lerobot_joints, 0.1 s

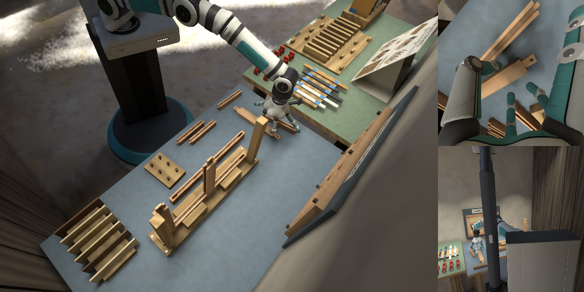R joints -36 71 45 0 64 103, 653 427 59, 0 0 -100, 39 -92 0, 63, tips 0 -39 147, 113 -37 129, 23 32 146, -23 32 147, -110 -35 132. Torso joints 649. Base. Camera 1134 -108 934, -46 27 -85, 44 90 5
{"j1.pos": -35.6, "j2.pos": 71.0, "j3.pos": 44.8, "j4.pos": 0.3, "j5.pos": 63.9, "j6.pos": 102.8, "grip.pos": 40, "thumb_x.pos": 0.0, "thumb_y.pos": -38.7, "thumb_z.pos": 146.5, "index_x.pos": 112.9, "index_y.pos": -36.9, "index_z.pos": 128.9, "middle_x.pos": 23.1, "middle_y.pos": 32.3, "middle_z.pos": 146.4, "ring_x.pos": -23.1, "ring_y.pos": 31.9, "ring_z.pos": 146.5, "little_x.pos": -109.6, "little_y.pos": -35.4, "little_z.pos": 132.2, "t1.pos": 648.9, "forward.pos": 0.0, "left.pos": 0.0, "turn_left.pos": 0.0}

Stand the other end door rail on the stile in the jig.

{"j1.pos": -35.2, "j2.pos": 73.2, "j3.pos": 44.6, "j4.pos": 0.3, "j5.pos": 61.9, "j6.pos": 102.3, "grip.pos": 27, "thumb_x.pos": 0.0, "thumb_y.pos": -27.7, "thumb_z.pos": 146.5, "index_x.pos": 112.8, "index_y.pos": -36.9, "index_z.pos": 129.0, "middle_x.pos": 16.1, "middle_y.pos": 23.3, "middle_z.pos": 146.4, "ring_x.pos": -16.1, "ring_y.pos": 21.9, "ring_z.pos": 146.5, "little_x.pos": -112.7, "little_y.pos": -36.5, "little_z.pos": 129.1, "t1.pos": 648.9, "forward.pos": -0.1, "left.pos": 0.1, "turn_left.pos": 0.0}
